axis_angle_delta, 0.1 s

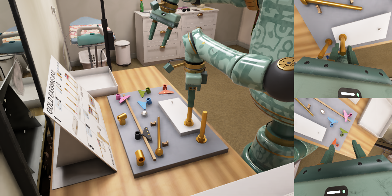R 390 -378 1131, 29 -11 -95, 60 -75 27, 55. L 372 -109 980, 0 0 -100, -47 -88 1, 26. Base. Camera 732 465 1387, -28 -81 -51, -94 34 -2

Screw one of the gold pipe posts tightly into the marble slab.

right position: 0.0 0.0 0.0
left position: 0.0 0.1 0.1; rotation: 0.00 0.02 1.00 29.3
base: 0.0 0.0 0.0
